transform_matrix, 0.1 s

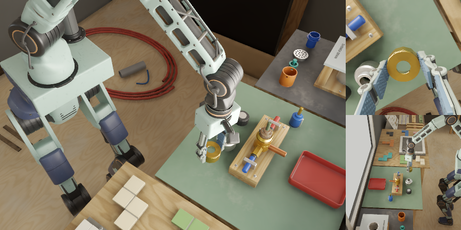R 515 189 95, -1 0 -100, -13 -99 0, 54. Base. Camera 800 -220 851, -46 43 -78, 68 73 0
matrix: 0.991 -0.135 -0.005 0.515 -0.135 -0.991 0.002 0.189 -0.006 -0.001 -1.000 0.095; gripper: 0.054
base: 0.000 0.000 0.000

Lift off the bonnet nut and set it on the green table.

matrix: 0.991 -0.136 -0.003 0.515 -0.136 -0.991 0.002 0.188 -0.003 -0.001 -1.000 0.054; gripper: 0.045
